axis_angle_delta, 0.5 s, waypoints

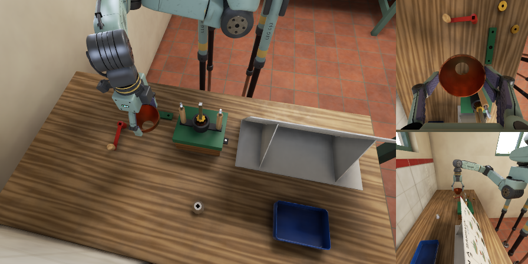R 641 -218 193, -1 1 -100, -100 2 1, 89. Base. Camera 932 11 725, -45 -11 -89, -19 98 -2

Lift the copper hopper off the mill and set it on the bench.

position: 0.8 -2.1 -11.0; rotation: -0.49 -0.87 0.02 0.3; gripper: 8.3
base: 0.0 0.0 0.0
